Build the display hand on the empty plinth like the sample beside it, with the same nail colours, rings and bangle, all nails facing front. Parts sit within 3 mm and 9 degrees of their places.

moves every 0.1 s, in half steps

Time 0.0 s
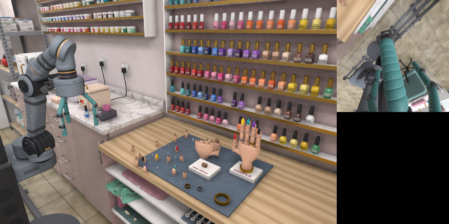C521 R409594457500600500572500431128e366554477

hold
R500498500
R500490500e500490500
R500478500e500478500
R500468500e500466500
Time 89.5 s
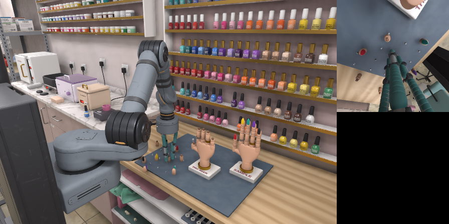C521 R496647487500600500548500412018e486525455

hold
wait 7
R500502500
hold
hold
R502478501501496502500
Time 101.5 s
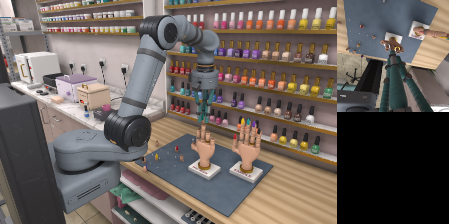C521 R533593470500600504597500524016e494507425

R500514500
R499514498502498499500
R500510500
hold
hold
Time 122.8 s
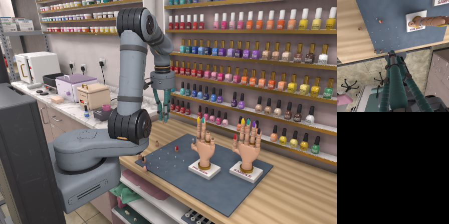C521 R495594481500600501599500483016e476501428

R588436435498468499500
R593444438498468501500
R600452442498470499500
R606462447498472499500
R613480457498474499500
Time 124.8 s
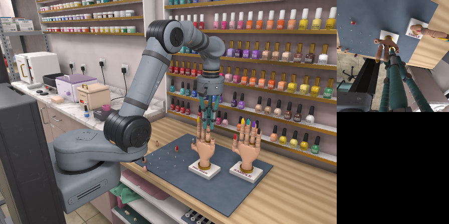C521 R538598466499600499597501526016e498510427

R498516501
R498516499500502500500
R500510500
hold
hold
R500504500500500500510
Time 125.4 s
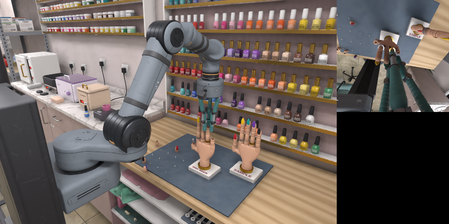C521 R537600466499600499597501525016e498510427

R500504500500500500509
hold
hold
hold
hold
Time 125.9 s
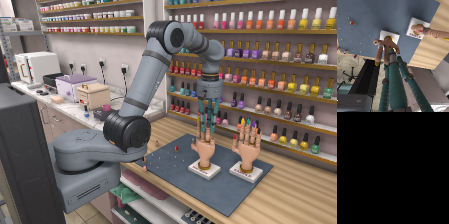C521 R537601466499600499597501525025e498510427

R502486499
R500464500
R502436499500496500506
R507410496500488500500
R493406510498480501500
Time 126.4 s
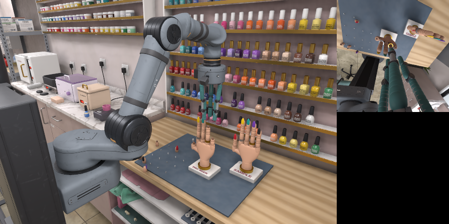C521 R538585466499600499595501531031e496508426

R460418541498474501500
R432448569500470500500
R416488584500466500500
R415524587498462501500
R420550585500460500500
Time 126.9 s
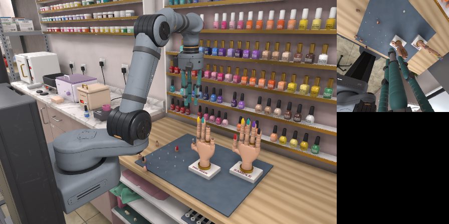C521 R519579486500600499581501559031e488506435

R426566583501460502500
R431576578501458502500
R438584574502456501500e490528551
R443592568504458501500e491536550
R445596563504458501500
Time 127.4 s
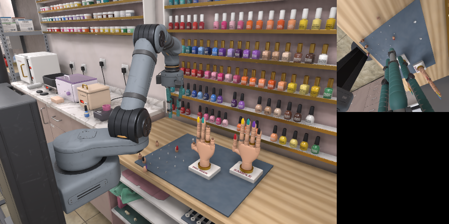C521 R501602506500600499551501586031e484512451

R447600563502460499500
R449602562502462499500
R451604560502464501500
R453600553504468501500
R454594549504474501500
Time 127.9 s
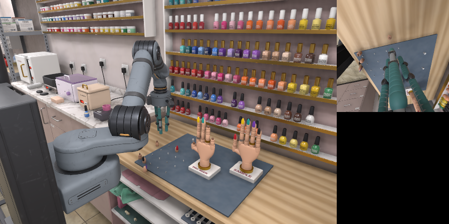C521 R487630521500600499520501598031e479526469

R458580541502480499500
R468562534502486499500
R481538522
R494514508502498501500
hold
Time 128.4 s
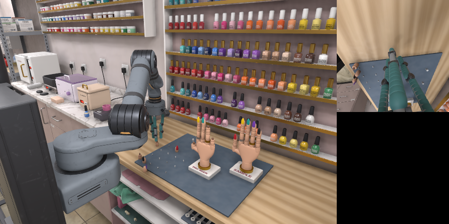C521 R480642528500600499511501599031e475535479

R500500500502500499500
hold
R500500500
R502514499500498500500
R500540500
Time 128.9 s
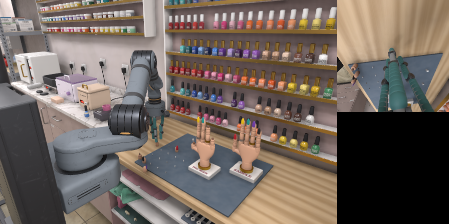C521 R480644527500600500510500599031e475536479

R498546501500498500500
R498528501
R500510500
hold
R500500500500500500479
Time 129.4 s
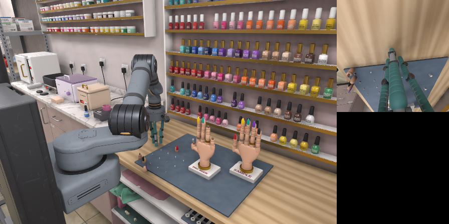C521 R480649528500600500510500600031e476540481

R500500500
hold
hold
hold
hold
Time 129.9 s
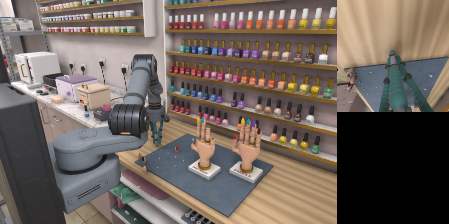C521 R480649528500600500510500600016e475540481

R500500500500500500493
hold
R500500500500500500504
hold
hold
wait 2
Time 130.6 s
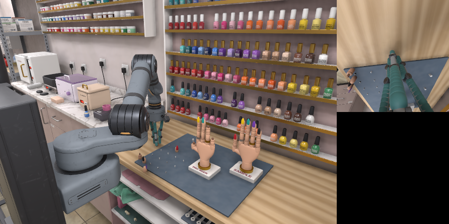C521 R480649528500600500510500600016e475540481

R506484492
R516466483500504500500
R538454466500512500500e523472456
R559448450500520500500e534468445
R573440444501528502500e542456442
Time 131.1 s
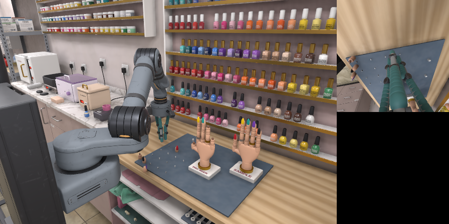C521 R490638519500600501521499598016e480533472

R580436444499534502500
R585434447498538501500
R587434446498540499500
R588436446498544499500
R588440446498544501500
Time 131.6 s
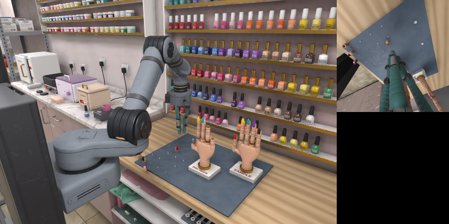C521 R514620504500600500556500583016e491522456

R590444445498544501500
R590446443500546500500
R589448441499546498500
R588452435499542498500
R584458428498540501500
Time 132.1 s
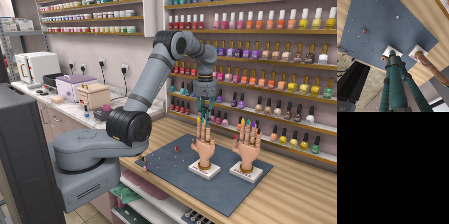C521 R536607489500600501583500556016e501517444

R578462422498538501500
R553470414499532498500e517492443
R523480412499524498500
R493490425500516500500
R479498450500512500500
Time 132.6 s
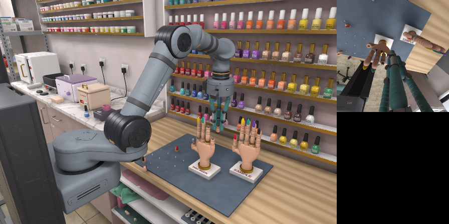C521 R547600466500600501595499530016e504513429

R481502478498506501500
hold
R500500500
R502500499
hold
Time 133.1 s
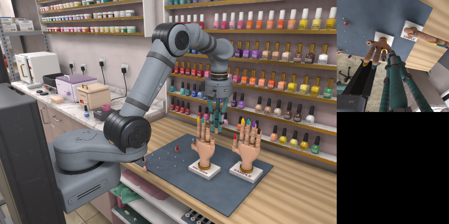C521 R545600464500600500596500528016e502512426

hold
R486508494498496501500
R474516489498492501500
R481516493
R493512498
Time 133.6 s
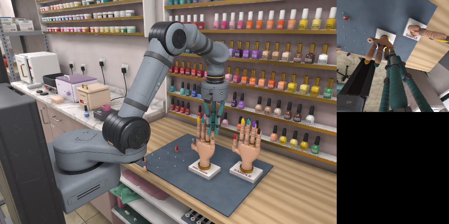C521 R541603462500600499595500532016e500511425

R500514500
R500516500
R500514500500504500500
R500514500500506500500
R500510500500504500500
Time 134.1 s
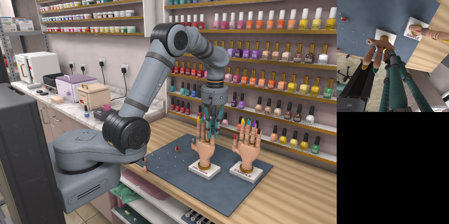C521 R542606462500600499596501529016e501512426

hold
hold
hold
hold
R501502502500500500510
R501502502500500500509
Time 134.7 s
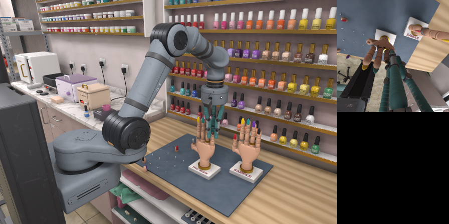C521 R541606462500600499596500529017e501512426

hold
R500502500
hold
hold
R500488500
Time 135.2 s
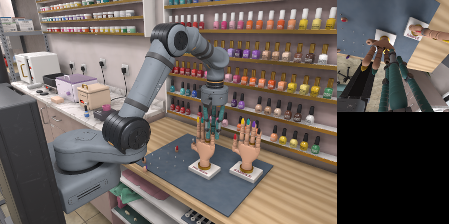C521 R542607463500600499596500529025e501512426

R500466500
R499448484500492500506
R496438455500476500500
R476448436501458502500
R440472436501442502500
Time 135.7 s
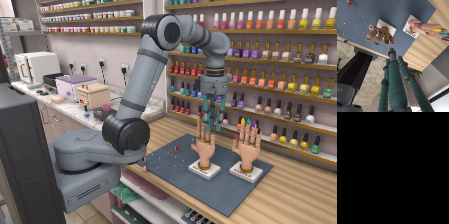C521 R538593452500600500586500550031e495506418

R411502457498430501500
R396530486498420501500
R396550509499414502500
R404560521499410502500
R410564528499408502500
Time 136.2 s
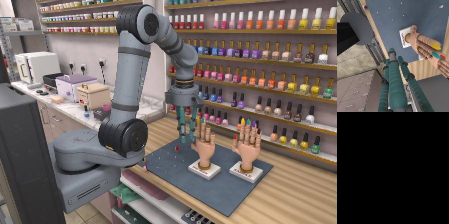C521 R511604451501600499523500597031e481501409

R411566532501408502500
R415568537501408502500
R420570541501410502500
R423574545501414502500e493522569
R423576545501418502500e488532576
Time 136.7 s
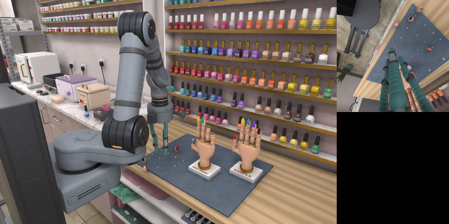C521 R488624462501600499441501581031e478504423

R425574542501428502500e478536577
R426568538501440502500e473536574
R436556531502454501500
R448540523502470501500
R466524514502484501500
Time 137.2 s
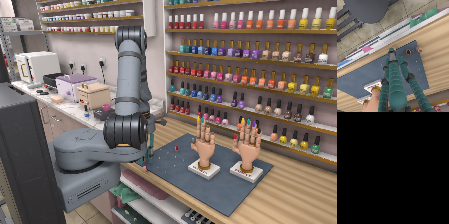C521 R471640470501600499411501546031e471513442

R487510506502494501500
R498502501
hold
hold
hold
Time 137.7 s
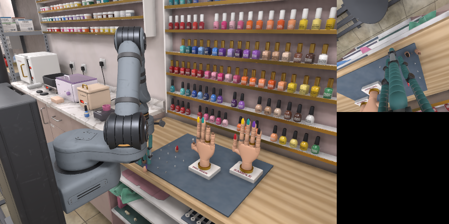C521 R470640470500600500411500545031e470514443

R500530500
R498558499499498502500
R498546501
R501520502
hold
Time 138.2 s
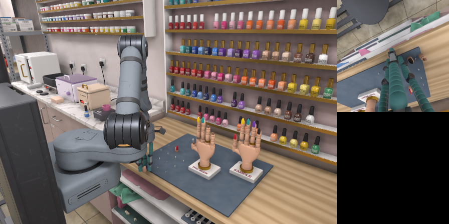C521 R470649470499600499410500544031e470520450

R500500500502500499479
hold
R500500500
hold
hold
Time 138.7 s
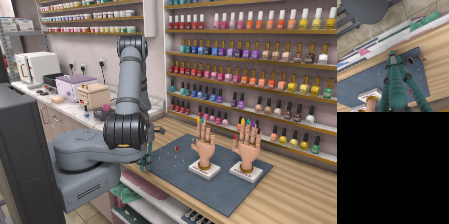C521 R470649470500600500410500544016e470520449

hold
hold
R500500500500500500494
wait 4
R502476499500504500500
R506450500500508500500
R516424498498522501500
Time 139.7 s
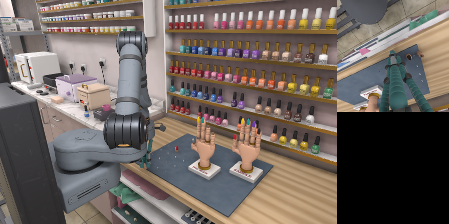C521 R471644470500600501412499547016e471516446

R526408497498540499500
R539396499498556499500
R549392498500568500500
R560392498500576500500
R567396495498582499500
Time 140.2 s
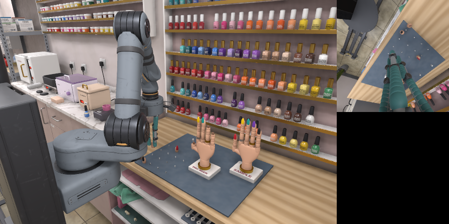C521 R482615470499600501449499586016e474503425

R574402498498588499500
R580406498498592499500
R586412496498594499500
R593418496499594498500
R597424497500592500500
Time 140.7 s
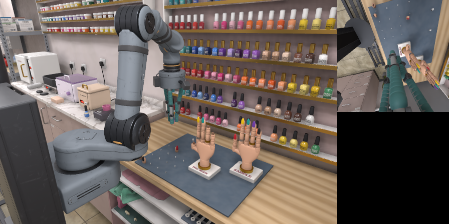C521 R502592469500600500524500597016e479501418

R603432498498588501500e541516521
R612448497498584499500
R615466496499578498500
R605502497499566498500
R589536498499552498500
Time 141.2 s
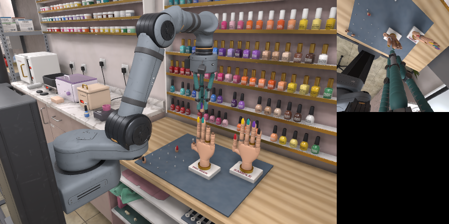C521 R531578468499600500585501552016e493506426

R556552499501538496500
R525550499501524498500
R506530498501512498500
R502510501
hold
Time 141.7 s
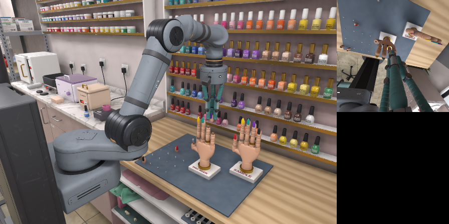C521 R541588468500600500596500528016e498509427

hold
R486510494504478499500
R473516487507460496500
R480514487507472496500
R493512496
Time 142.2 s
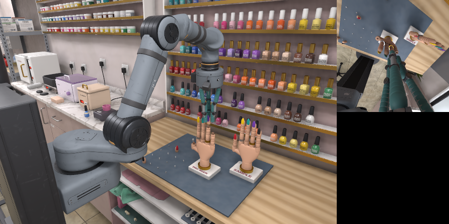C521 R537591466502600504589496546015e494507422

R501516502
R501516504
R500514500500504500500
R499514498500508500500
R500510500500506500500
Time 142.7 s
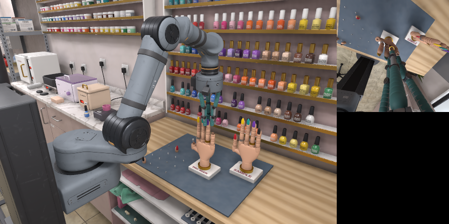C521 R537595466502600504590496543016e495507423

hold
hold
R498504501500500500510
R498504501500500500509
hold
